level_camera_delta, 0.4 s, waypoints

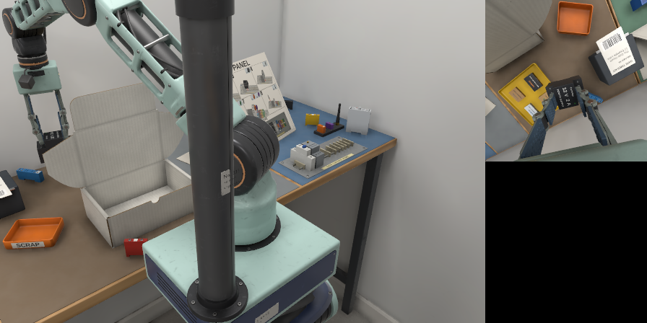R -497 446 947, 0 100 1, -90 0 -43, 44. Base. Camera 617, 0 49 87, 100 0 0

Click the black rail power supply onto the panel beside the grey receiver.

R580384519500529500489 B500500500
